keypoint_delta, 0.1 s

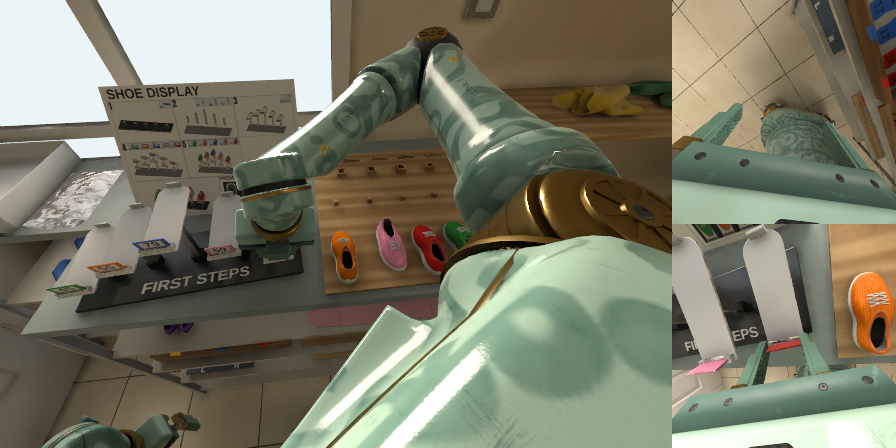R -108 380 267, -19 94 26, 97 15 19, 43. L -322 639 -23, 0 100 0, 65 0 76, 110. Base. Head -50 49. Camera 1299, 0 76 65, 100 0 0

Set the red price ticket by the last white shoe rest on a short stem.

R488502498529509506510497502 L500500500 B500500500
